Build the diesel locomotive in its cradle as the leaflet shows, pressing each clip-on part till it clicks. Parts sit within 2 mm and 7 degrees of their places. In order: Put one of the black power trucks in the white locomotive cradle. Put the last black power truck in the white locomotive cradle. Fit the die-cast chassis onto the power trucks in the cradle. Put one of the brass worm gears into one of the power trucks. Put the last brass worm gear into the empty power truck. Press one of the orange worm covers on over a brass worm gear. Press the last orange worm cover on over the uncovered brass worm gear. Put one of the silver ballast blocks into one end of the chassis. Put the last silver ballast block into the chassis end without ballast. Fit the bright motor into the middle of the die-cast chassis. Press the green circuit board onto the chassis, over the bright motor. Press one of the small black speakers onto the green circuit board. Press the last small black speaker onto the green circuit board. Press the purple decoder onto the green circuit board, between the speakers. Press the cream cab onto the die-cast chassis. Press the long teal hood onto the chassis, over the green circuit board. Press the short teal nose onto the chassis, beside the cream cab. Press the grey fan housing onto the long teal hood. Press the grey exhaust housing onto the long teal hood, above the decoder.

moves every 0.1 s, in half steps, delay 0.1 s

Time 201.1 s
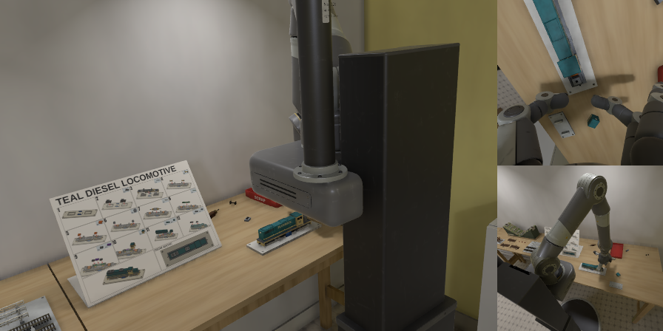C517 R541627559499600500477499597036t500469658i530624658m500529660r470624657e544463532

R588524564500534500500
R572528555500530500500
R557530542500526498500
R534528526502516498500
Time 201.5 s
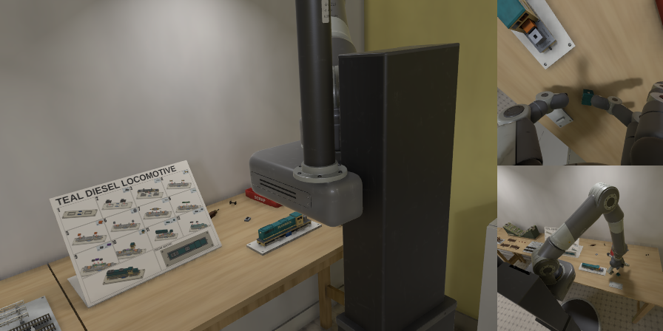C517 R559632573499600499503501600036t500469658i530623658m500529660r470624657e556471537

R515526513502508498500
R506516504
hold
Ri500502498
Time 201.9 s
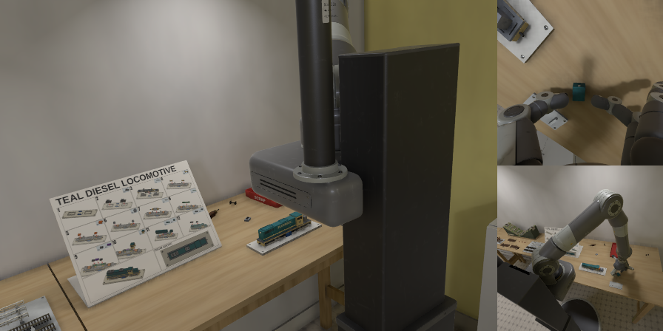C517 R564638577500600500512500599036t500469658i530623658m500529660r470624657e557477541

hold
R500502500t500504500m500495500
R498514500t500505500i500502498
R498526498t500505500i500502498m500495500
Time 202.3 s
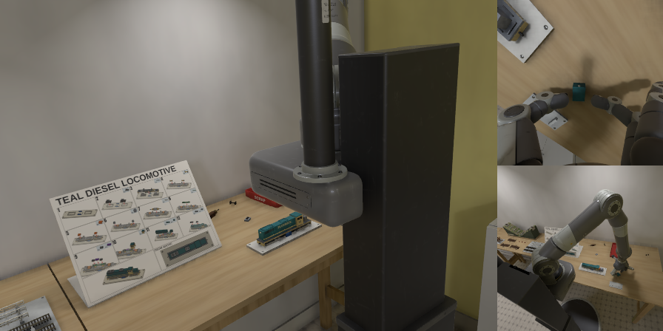C517 R564638577500600500512500599035t500470658i530623659m500528660r470624657e557477541

R498526500m500495500
R500518500t500503500m500495500
R500508500t500503500m500495500
Rt500504500m500495500
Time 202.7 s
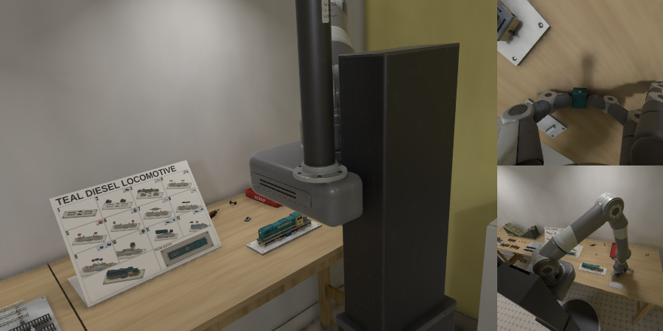C517 R564643577500600500512500599023t500474658i530622659m500521660r470624657e557481543

Rt500501498i500502498m500497498
Rt500504497i500499501m500490495r500496504
Rt500508495i500495504m500485491r500493506
R502500500t500509495i500492506m500484491r500493506
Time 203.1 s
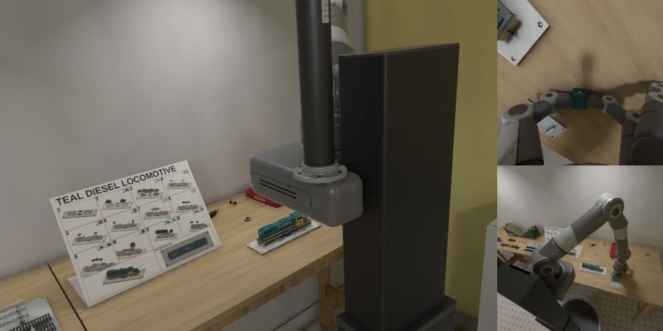C517 R564643577500600500512500599020t500476658i530621660m500519660r470624658e558481543

Rt500511496i500491506m500484492r500492506
Rt500510496i500492506r500492506
Ri500492505r500492506
Ri500492505m500483492r500492505
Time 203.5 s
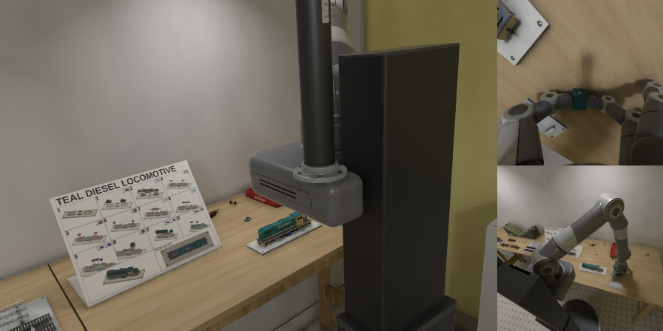C517 R564643577500600500512500599018t500477657i530612667m500518659r470614666e558481543

R498498500
R498486498500502500500i500492504r500495503
R498474496500508500500i500493504r500493504
R492470493500522500500i500494503
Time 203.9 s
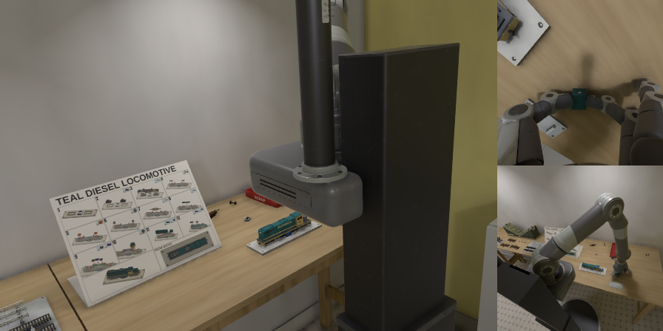C517 R564642577500600500512500599018t500477657i530604672m500518660r470606671e557480542

R487472489498536500500i500494503
R479472487500550500500i500496502r500497501
R473474480500562500500
R469476478500568500500i500498501r500497501
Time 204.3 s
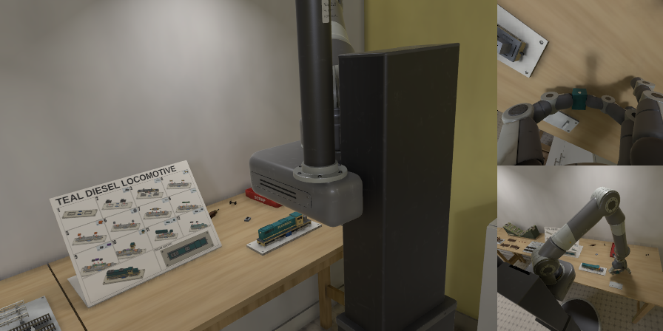C517 R561635574500600501538499593018t500477657i530597676m500518660r470600674e553474540

R468480476500572500500m500483491r500496502
R466484476500574500500
R466486474500572500500
R466486474500572500500
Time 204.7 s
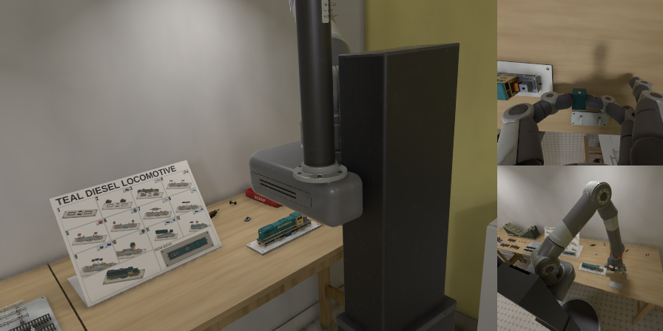C517 R554631569500600501581499559018t500477657i530595676m500518660r470596676e542469537

R466488474500572500500
R466490474498572500500
R466494474498572500500
R466496476500572500500
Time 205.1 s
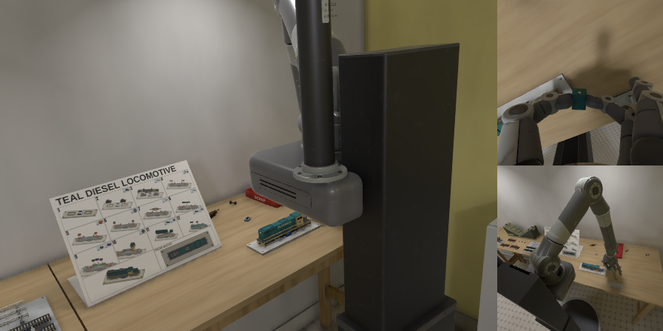C517 R547628563501600500600499506018t500477657i530595676m500518660r470595676e531466534

R468496476500572498500
R470498476500570498500
R469502478498568500500
R477506482498558500500
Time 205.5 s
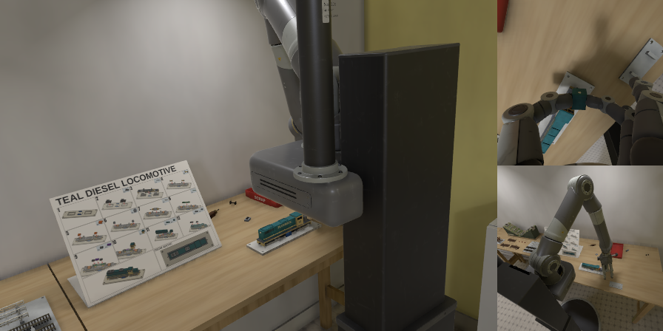C517 R540627558501600500588499452018t500477657i530595676m500518660r470595676e519465531

R483510487500546500500
R489516491500530500500
R494520494500516500500
R498514498500506500500
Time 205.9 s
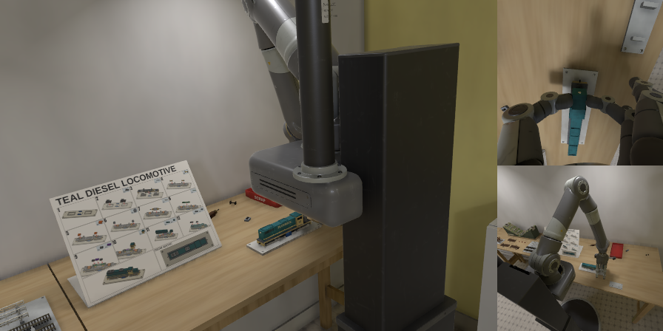C517 R535629555501600499565499424018t500477657i530595676m500518660r470595676e513467530

hold
R500500500
R500500500500500500500
R500500500
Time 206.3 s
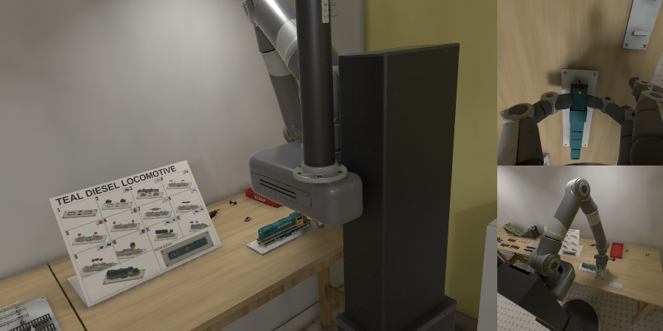C517 R535631554501600499562499422018t500477657i530595676m500518660r470595676e513469531

hold
R496500496500500498500
R494502494498500498500
R494508496498500498500
R496514500
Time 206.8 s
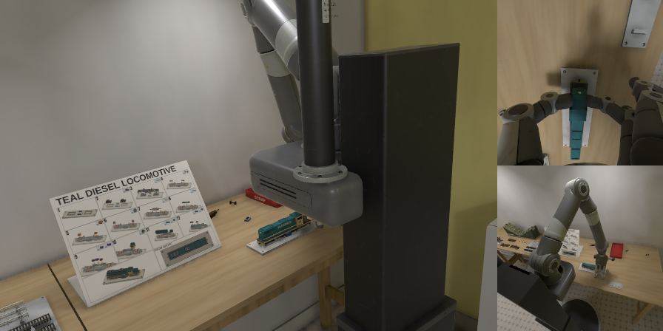C517 R535632554502600498562498422018t500477657i530595676m500518660r470595676e511469531

R500516500
R502514500
R498510500
R496506500
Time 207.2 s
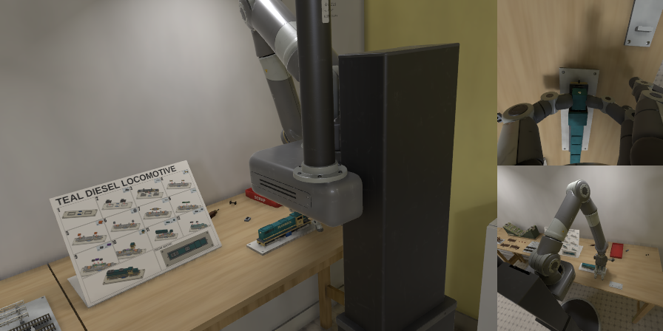C517 R534635554502600498562497422018t500477657i530595676m500518660r470595676e511472533

R498506498
R500506498
R500508500
R500512500
